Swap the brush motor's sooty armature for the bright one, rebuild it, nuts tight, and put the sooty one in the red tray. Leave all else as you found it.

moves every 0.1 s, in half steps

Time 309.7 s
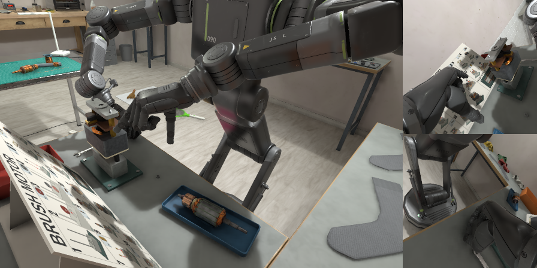C531 R443621434500600500597500474001t518535605i519556608m507545563r490543556l478542551e410536504 L473570364469595494593531517072t515513623i515395624m506457574r490460566l479461559e576501338

Rt500497501i500503500
Rt500496501i499503500
Rt499492501i498511500m500499504r500499504l500499503
Rt498488500i497519500m500499507
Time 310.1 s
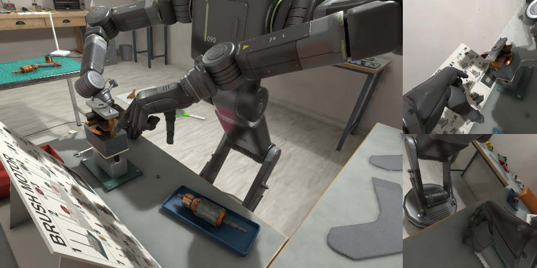C531 R442621435500600500597499475010t518528606i518563607m507544565r490542558l478541552e410536504 L473570364469595494593531517072t515513623i515395624m506457574r490460566l479461559e576501338

Rt496484503i497525499m500498507r500498507l501498506
Rt497485502i498521498m500500506l500499504
Rt497489502i498514498m500500504r500500503l500500503
Rt499492501i500499500r500500502l500500502
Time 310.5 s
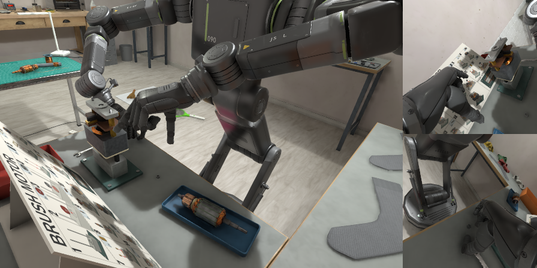C531 R443621434500600500597500475035t514515608i515587606m507543572r490541563l478540557e410536504 L473570364469595494593531517072t515513623i515395624m506457574r490460566l479461559e576501338

Ri501492502m500500502r500500502
Rt501495501i501491502
R498494502r500500502l501500501
R498474502t502497501r500499501
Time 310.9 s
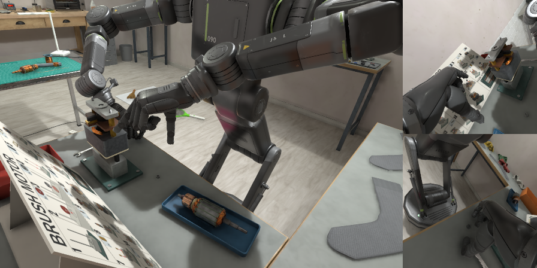C531 R443620435500600500597500475036t515510609i516578607m507543574r490541566l479540559e410536504 L473570364469595494593531517072t515513623i515395624m506457574r490460566l479461559e576501338

R498448502
R500428500500500500500t501505498l500499501
R502412502t500506498e494460515
R502394500t500505498e493448519
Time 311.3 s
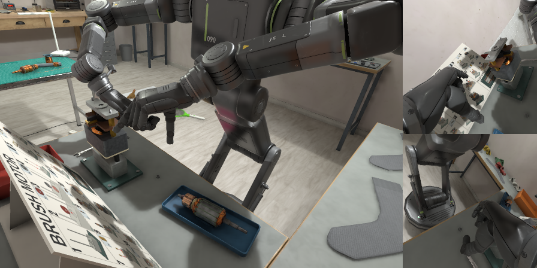C531 R442606435500600500597500475031t516515607i516578607m507543574r490540566l479539560e409530508 L473570364469595494593531517072t515513623i515395624m506457574r490460566l479461559e576501338

R500382502500510500500
R500376502500526500500
R502376502502546500500
R502380502500562500500
